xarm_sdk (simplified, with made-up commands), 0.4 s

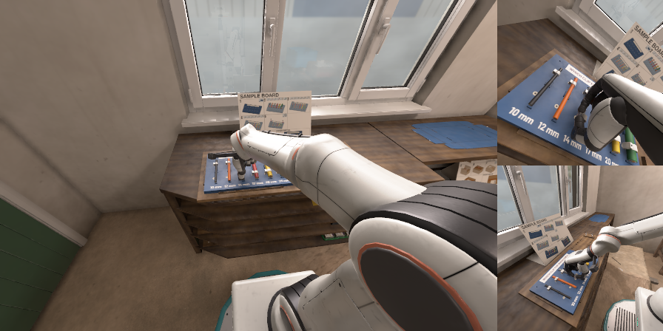R 554 118 49, -1 0 -100, 100 -2 -1, 0, tips 25 51 154, 26 80 157, 9 64 89, -14 60 80, -31 60 72. Base. Head -7 42. Camera 24 146 578, 74 -9 -67, -12 -99 0
arm.set_servo_cartesian([553.9, 118.0, 49.1, -179.6, 0.0, 88.9])
arm.set_gripper_position(0)
arm.move_thumb(24.6, 50.8, 154.1)
arm.move_index(25.9, 80.0, 156.6)
arm.move_middle(9.1, 64.3, 89.4)
arm.move_ring(-14.0, 60.2, 79.9)
arm.move_little(-31.1, 59.6, 72.2)
base.move(0.0, 0.0, 0.0)
head.move(-7.0, 42.0)

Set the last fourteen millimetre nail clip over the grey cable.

arm.set_servo_cartesian([553.5, 118.6, 44.5, -179.6, 0.0, 88.8])
arm.move_thumb(25.5, 55.6, 151.6)
arm.move_index(26.8, 74.3, 154.2)
arm.move_middle(9.1, 64.4, 89.5)
arm.move_ring(-14.2, 60.5, 79.7)
arm.move_little(-30.2, 58.9, 72.8)
base.move(-0.1, 0.0, 0.0)
head.move(-7.0, 41.9)
